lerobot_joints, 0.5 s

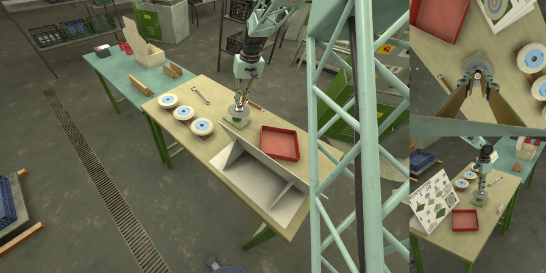R joints -45 48 78 0 53 -5, 685 647 147, 0 0 -100, -76 64 0, 18. Torso joints 160. Camera 34 265 725, 45 45 -77, 71 -70 0
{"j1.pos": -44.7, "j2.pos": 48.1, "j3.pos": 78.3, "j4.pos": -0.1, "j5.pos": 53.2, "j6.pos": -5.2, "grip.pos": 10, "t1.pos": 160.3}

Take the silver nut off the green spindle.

{"j1.pos": -44.6, "j2.pos": 48.1, "j3.pos": 78.3, "j4.pos": 0.1, "j5.pos": 53.5, "j6.pos": -52.5, "grip.pos": 6, "t1.pos": 160.2}
